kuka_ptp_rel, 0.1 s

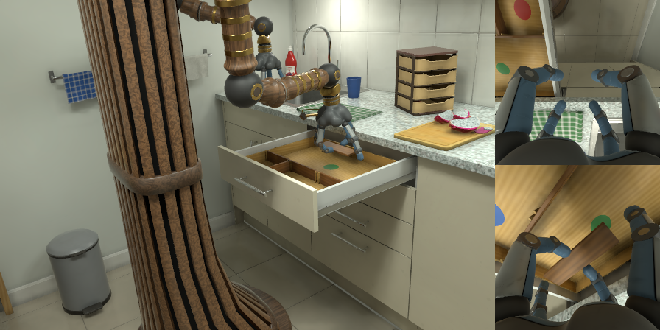R joints -89 7 75 89 -9 -84 14, 563 -76 875, 13 -1 -99, 99 -1 13, 40, tips 0 -31 163, 116 0 177, 0 29 163, -116 0 176. L joints 69 69 -116 106 62 -73 1, 559 361 1030, -1 0 -100, -71 70 1, 80, tips 0 50 179, 50 0 179, 0 -50 179, -50 0 178. Torso joints 654. Base. Camera -485 -1205 1413, 47 81 -35, 85 -53 -8

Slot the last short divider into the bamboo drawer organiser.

R: PTP_REL {A1 -2.91, A2 -4.14, A3 -1.90, A4 1.73, A5 2.25, A6 1.17, A7 4.92}
R: GRIP(25.3)
L: PTP_REL {A1 -1.15, A2 -0.24, A3 0.62, A4 -0.28, A5 0.11, A6 -0.49, A7 0.66}
L: GRIP(80.0)
